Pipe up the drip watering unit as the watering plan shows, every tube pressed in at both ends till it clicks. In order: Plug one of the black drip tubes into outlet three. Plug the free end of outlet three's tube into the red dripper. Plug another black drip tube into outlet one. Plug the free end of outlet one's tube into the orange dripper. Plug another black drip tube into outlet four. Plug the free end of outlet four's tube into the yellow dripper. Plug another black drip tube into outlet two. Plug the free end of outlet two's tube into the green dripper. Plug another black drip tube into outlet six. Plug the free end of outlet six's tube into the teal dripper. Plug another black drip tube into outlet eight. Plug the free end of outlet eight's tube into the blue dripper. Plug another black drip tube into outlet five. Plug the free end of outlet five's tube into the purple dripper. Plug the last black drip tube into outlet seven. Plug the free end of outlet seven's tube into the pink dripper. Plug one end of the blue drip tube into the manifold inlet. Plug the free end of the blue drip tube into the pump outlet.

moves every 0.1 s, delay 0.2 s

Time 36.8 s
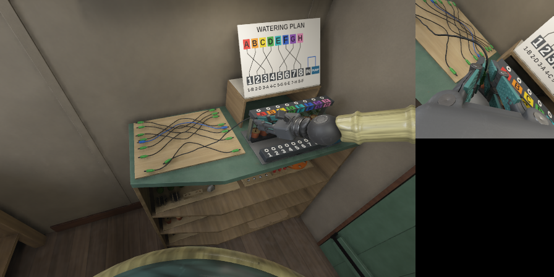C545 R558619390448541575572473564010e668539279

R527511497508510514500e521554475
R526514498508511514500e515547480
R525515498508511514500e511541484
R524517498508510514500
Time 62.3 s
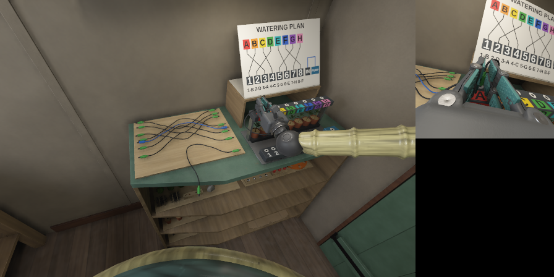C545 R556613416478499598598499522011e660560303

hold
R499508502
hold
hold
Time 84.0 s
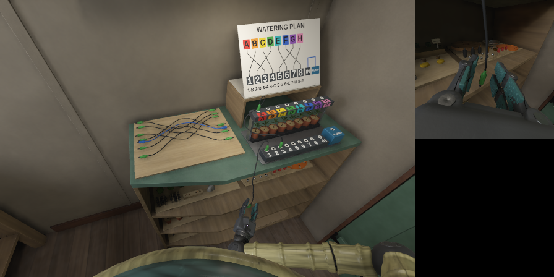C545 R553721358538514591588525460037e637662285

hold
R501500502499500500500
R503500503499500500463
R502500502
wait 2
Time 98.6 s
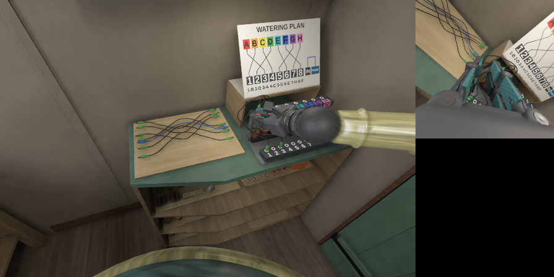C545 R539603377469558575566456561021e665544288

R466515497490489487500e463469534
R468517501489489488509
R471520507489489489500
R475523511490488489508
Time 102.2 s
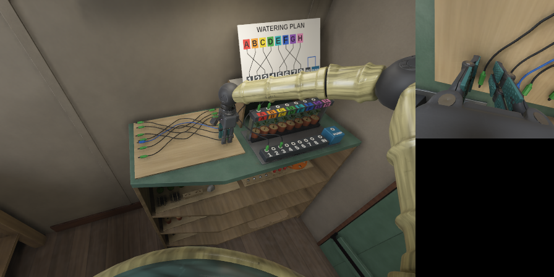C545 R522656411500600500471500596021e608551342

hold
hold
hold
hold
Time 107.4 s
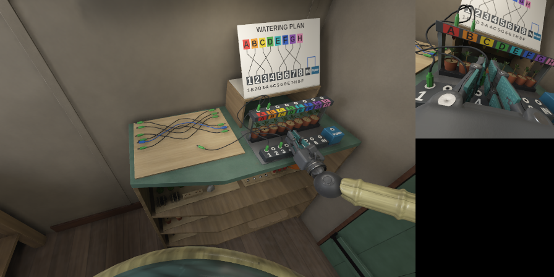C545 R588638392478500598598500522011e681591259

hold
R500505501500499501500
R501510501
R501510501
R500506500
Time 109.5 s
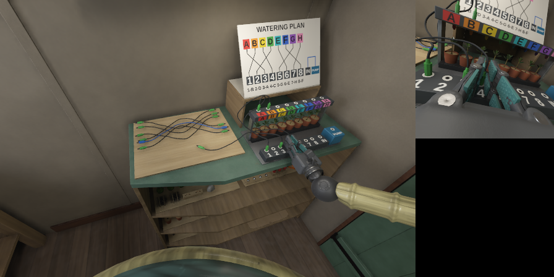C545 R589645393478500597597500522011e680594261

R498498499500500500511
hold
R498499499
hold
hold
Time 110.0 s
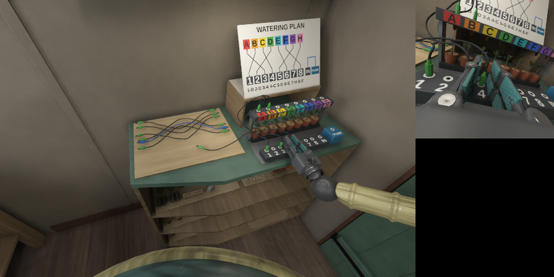C545 R589645392478500597597500522022e681594261

hold
hold
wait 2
R503498490496497503500
R505497480491496506500
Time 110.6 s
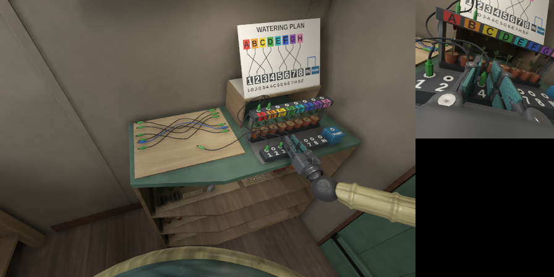C545 R589645392478500597597500522022e680594261

R502494476488496509500
R495493478486496510500
R489492484485497511500
R484491488484498511500
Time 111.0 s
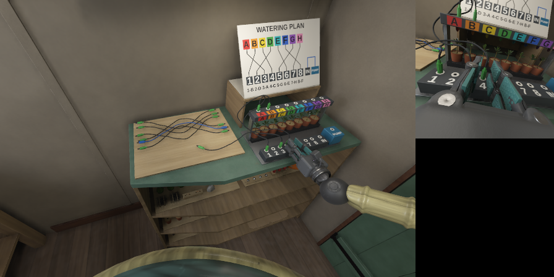C545 R590643385472510595595514526022e683589250

R481491490484498511500
R479491491484499511500
R478491492484499510500
R477491493484499510500
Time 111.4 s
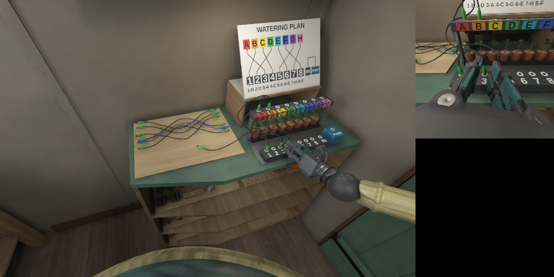C545 R582639378466529589590538522022e684582250

R477491494484500510500
R477490494484500511500
R477490494484500511500
R476491494484500510500
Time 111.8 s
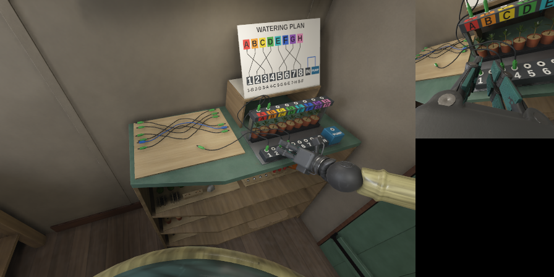C545 R572635375459543580582556511022e683572256

R475491495484501510500
R474492497484502510503
R473494499484504509500
R472495500484506508503
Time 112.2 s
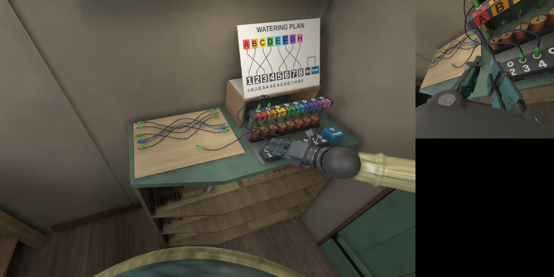C545 R563632373453553571573568497022e679560265

R471496502484507506500
R470497504485508505503
R470499507485510504500
R471502509485512503504
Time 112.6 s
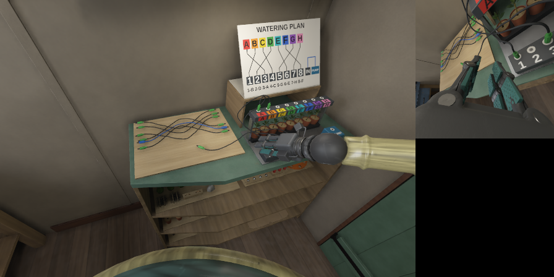C545 R549630374453565560562572471031e671550279

R472503511487513501500
R473504511487513500505
R474504511487514499500
R475505512488514499503
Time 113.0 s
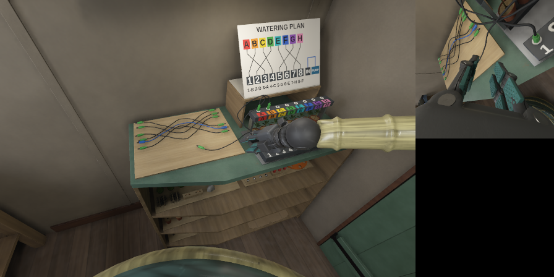C545 R537631378462576553552565445040e659543298

R474505512488514499500
R475505511487514499504
R475504511487514499500
R474504511488513499504
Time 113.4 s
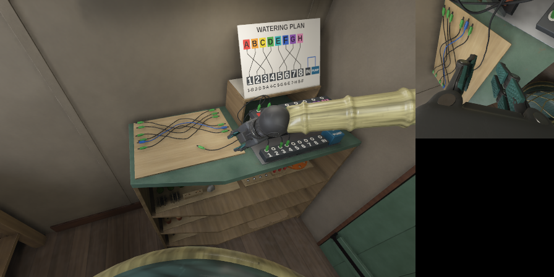C545 R526634384474586544539551423048e643538314

R474505511488513499500
R475505511487514499504
R475504511487514498500
R474505512488514498505
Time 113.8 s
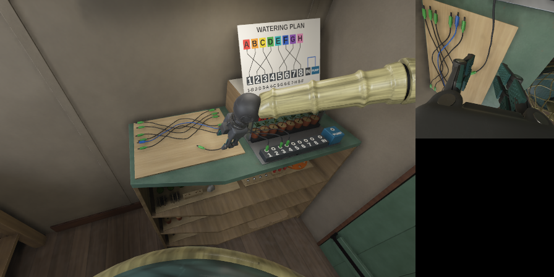C545 R517635388483593533524536410055e627536327

R474506512488514499500
R475508511488514499503
R477510510489513498500
R479513509489513497500
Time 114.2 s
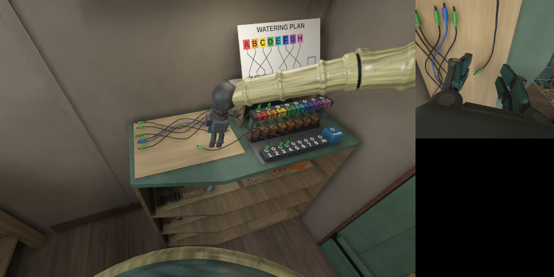C545 R505639394491598515501515401065e611538337

R486517505491511496500
R493519502494508496500
R498515500496506497500
R500510499498503498500
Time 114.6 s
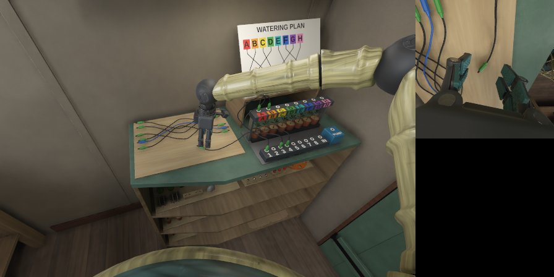C545 R499645396497600503486503401065e598543344

R499505500499501499500
hold
hold
hold
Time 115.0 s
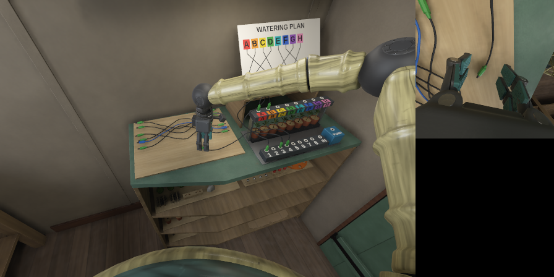C545 R498649397500600500482500402065e596544345

R500502499500505498494
R500504498500510497485e487489501
R497505496499510497500e467462497
R499504498499509498500e450442491
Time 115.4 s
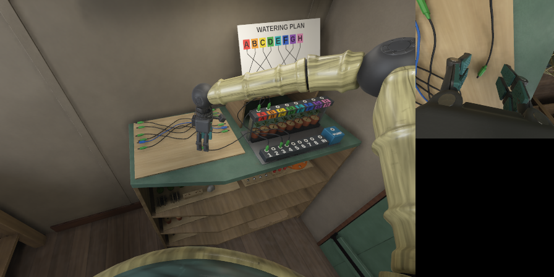C545 R498650396502600500475500403049e593542345

R500502500500509497500e450448489
R501503499500509497495e456464491
R502507499499508498500e459474493
R501509500499507499500e465482494
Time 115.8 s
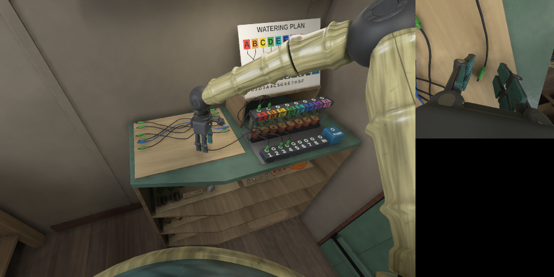C545 R498652396506600498461501408044e573521342

R499508500e476491497
R500506500e486496499
R501503500e489496499
R501502500
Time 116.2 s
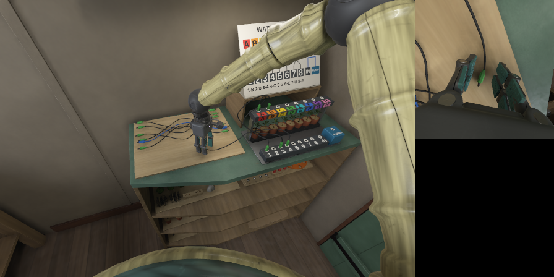C545 R499655396507600497456500410045e562516340

hold
hold
R500500500500500499460
R500500500500500499460
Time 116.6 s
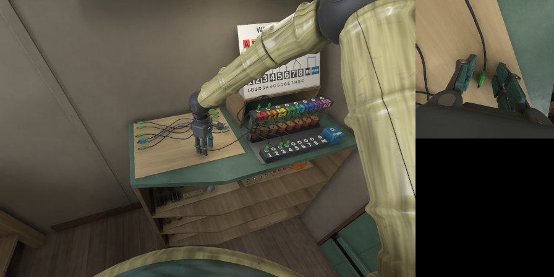C545 R499656396507600497456500410044e560516340

R499500500500500500460
R500501500500500500474
hold
hold
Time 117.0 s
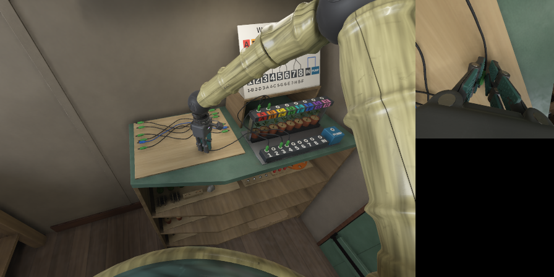C545 R499656396507600497456500410011e560516340

hold
hold
R502488501503496502500
R505475501507491503500
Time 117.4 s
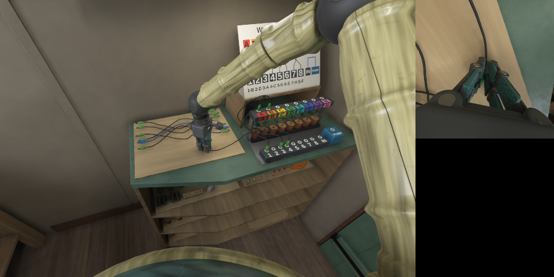C545 R499656396507600497456500410011e560516340

R510467499509488503500e511466478
R514467497510487502500e503459472
R518470495511486501500e503460470
R521475492511485500500e499461468
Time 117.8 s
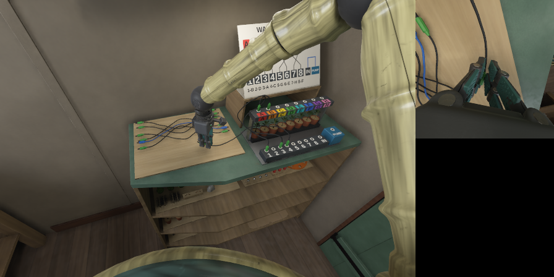C545 R502645396503600508469509405011e563502331

R525479490511485499500e492462466
R525481490511486498500e484463465
R525482489511486498500e478465464
R525483490511486498500e477469465
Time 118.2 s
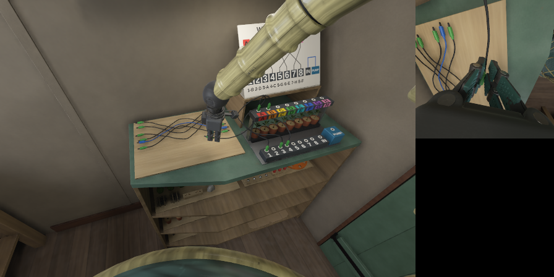C545 R513634391499596527493527404011e560485316

R526483490511486498500e472472466
R526484489511485498500e458476465
R525484488511485498500e445481465
R519486491509489498500e452489473
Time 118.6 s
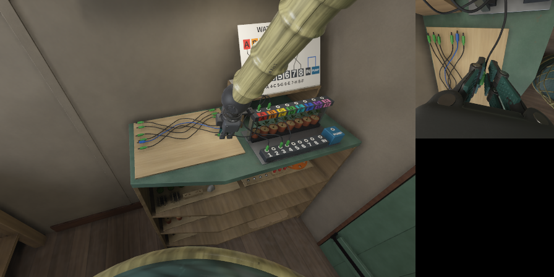C545 R524626387493590542515543411011e547473301

R510492496505495498500
hold
hold
hold
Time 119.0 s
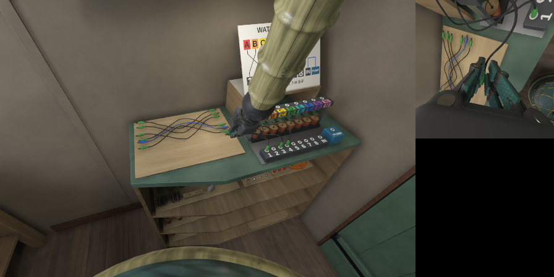C545 R530622384490586549525550417011e533470294

R506495498500495500500
R513490497499489499500
R516490497499488498500
R515492498499490499500
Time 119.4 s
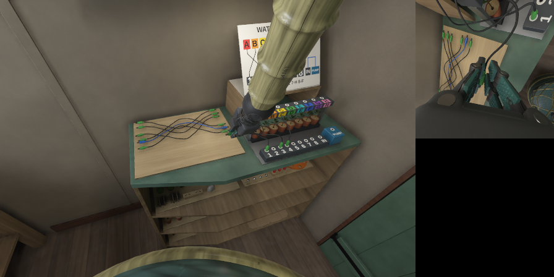C545 R532621384489587548529550418011e546468294

R510492497499490499500
R510491498500490498500
R514491498500490498500e580516496
R514491497499489498500e579521495
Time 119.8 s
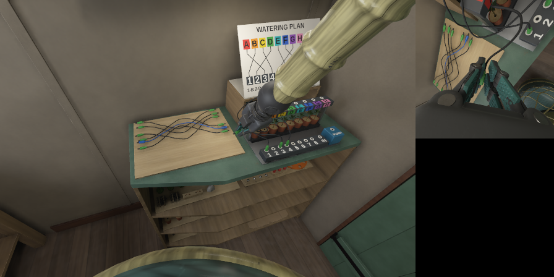C545 R538617382483588545545548425011e579470293

R513491497499489498500e571523492
R515490497499487498500e566526491
R517488498499485498500e569532489
R519488499499483498500e571540489
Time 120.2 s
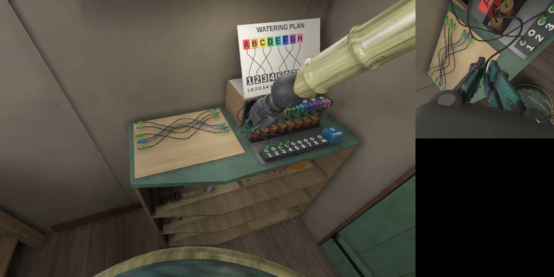C545 R544613381478589540560545433011e610479289

R522489502499482498500e566544489
R524490506500482497500e554540490
R525491512504483496500e539532491
R525491515508486495500e525518489
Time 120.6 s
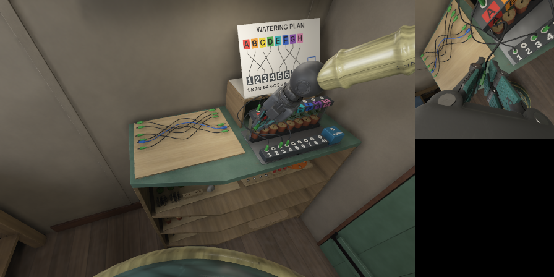C545 R553608382472590533577542451011e638496284

R526491515513491493500e512503485
R525491513517494493500e502490482
R524491512518496493500e495482482
R522491511517498493500
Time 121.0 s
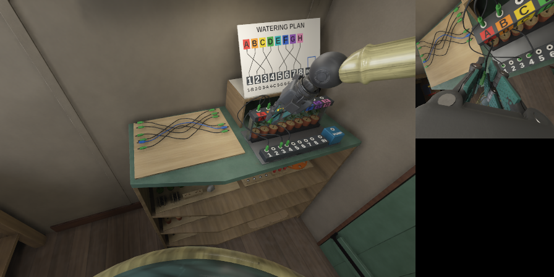C545 R563604388473587541586541470011e645500278

R519493510516499494500
R516494509515499494500e504499490
R515494510515499494500e529527491
R516495512516499494500e539541493
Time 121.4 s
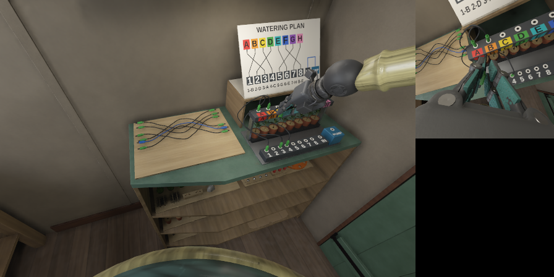C545 R574601393479575563591538485011e644495273

R515495514517499494500
R511495516518499493500
R506495518519499493500
R504497519519500493500
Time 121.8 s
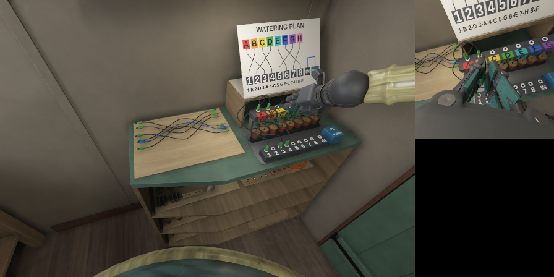C545 R579599398484562577594532494011e658513271

R502499521519500493500
R497500522518500493500
R494501523518500492500
R492502523518500492500
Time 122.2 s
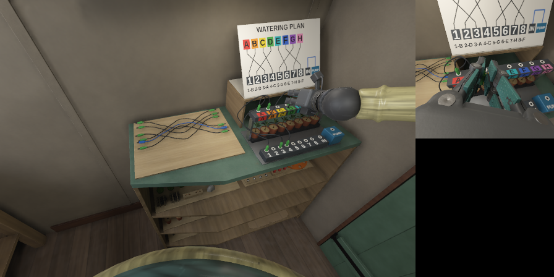C545 R581598407489541591598522501011e665531277

R493505523518500492500
R494509522518500492500
R494514518515500493500
R494519514512501495500
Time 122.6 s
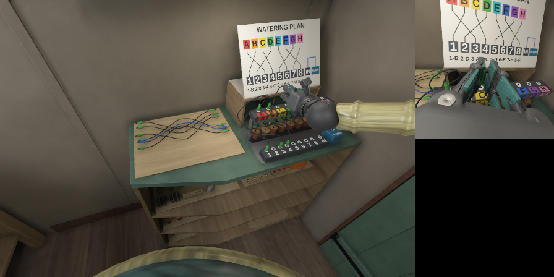C545 R579599417493517598599509505011e665544288

R496518508508501496500
R497513504505500498500
R498507501502500499500
hold
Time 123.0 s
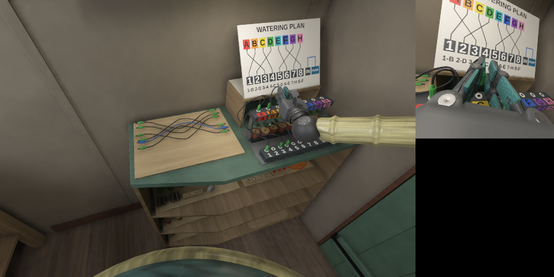C545 R577606422495501600600501505011e663553295

R499501500
hold
R499500500
hold
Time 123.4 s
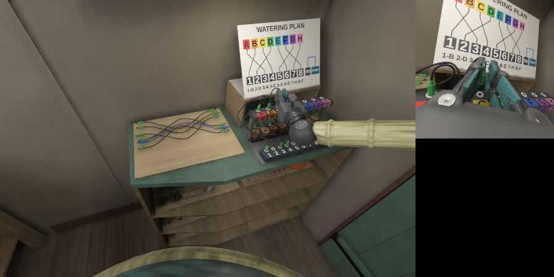C545 R577607423495501600600500505011e663554296

hold
hold
R501503500501500500500
R503507500
R504508500501499500500
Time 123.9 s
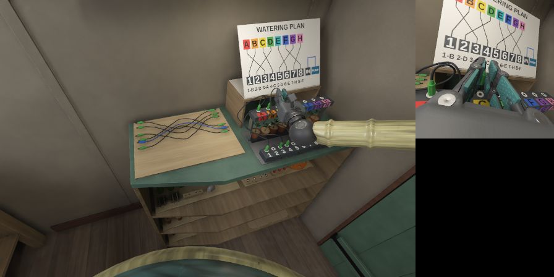C545 R577608423495500600600500505011e663554296

R503508500
R502507500
R500506500
R499505500
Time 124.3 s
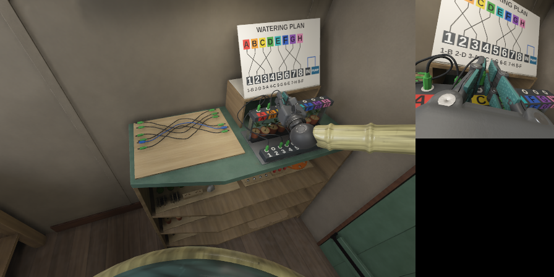C545 R579612423494500600600500506011e664557296

R499505500
R499507500
R499508500
R499509501
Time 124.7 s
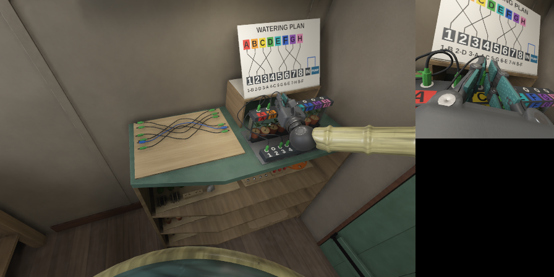C545 R579613423494499600600500506011e664559297

R499510501
R499511501
R500512501498500500500
R500512501
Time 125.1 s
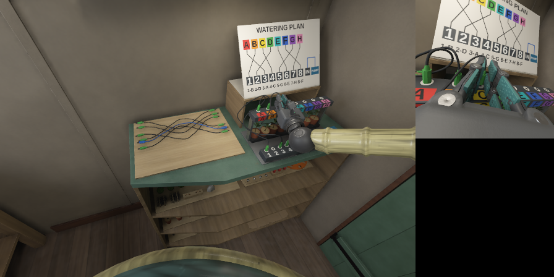C545 R579614423495497600600500505011e664560298

hold
hold
R499503501
R498499500
R498498500
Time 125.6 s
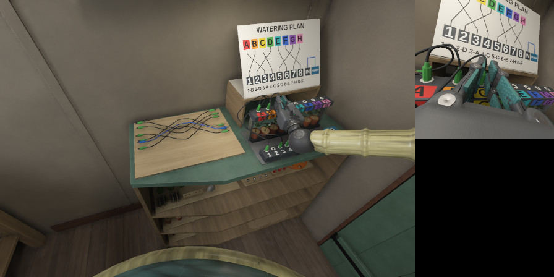C545 R579615423495498600600500505011e664560297

hold
R498498499
hold
R498498499500500500510
